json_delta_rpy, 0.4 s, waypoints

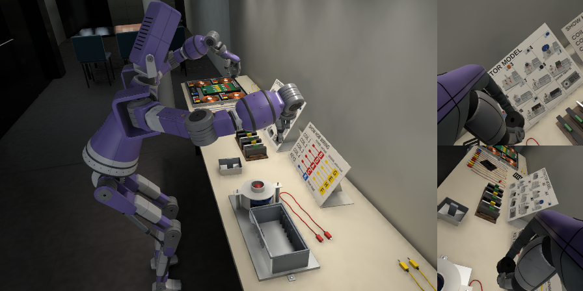R 562 -348 322, 0 0 -100, 27 96 0, 11, tips 16 28 124, 16 64 125, 7 44 63, -10 42 56. L 542 320 367, 1 0 -100, -99 15 -1, 12, tips 17 -27 124, 16 -63 126, 7 -45 63, -10 -43 56. Base. Camera 180 -1318 883, 13 86 -49, 98 -19 -6

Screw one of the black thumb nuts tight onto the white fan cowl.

{"right": {"position": {"x": -0.2, "y": 2.4, "z": -134.5}, "grip": 0.00, "thumb": {"thumb_x": 0.8, "thumb_y": 15.0, "thumb_z": -4.6}, "index": {"index_x": 1.8, "index_y": -15.5, "index_z": -4.9}, "middle": {"middle_x": 0.0, "middle_y": 0.0, "middle_z": -0.1}, "ring": {"ring_x": 0.0, "ring_y": -0.3, "ring_z": 0.5}}, "left": {"position": {"x": -1.2, "y": -1.1, "z": 1.3}, "rotation": {"roll": 0.0, "pitch": -0.1, "yaw": 0.0}, "grip": 0.00, "thumb": {"thumb_x": 1.0, "thumb_y": -16.0, "thumb_z": -5.0}, "index": {"index_x": 2.2, "index_y": 16.3, "index_z": -5.3}, "ring": {"ring_x": 0.0, "ring_y": -0.1, "ring_z": 0.0}}, "base": {"forward": -0.3, "left": -0.3, "turn_left": 0.0}}
